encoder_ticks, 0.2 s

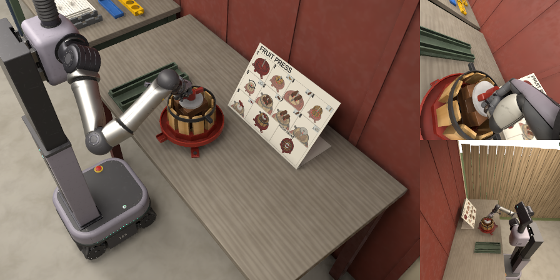R joints 143 128 61 126 -91 -86 -24, 326 -361 208, 0 -1 -100, 87 49 0, 0, tips 18 37 68, 15 39 104, 5 36 62, -9 34 56. Torso joints 825. Base. Camera -226 -1277 1245, 38 52 -77, 80 -59 0
3675,3504,2741,3476,1015,1069,1774,0,18,37,68,15,39,104,5,36,62,-9,34,56,825,0,0,2048

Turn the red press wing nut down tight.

3682,3468,2679,3538,985,1116,1871,0,18,37,68,14,42,105,5,36,63,-9,33,56,825,0,0,2048
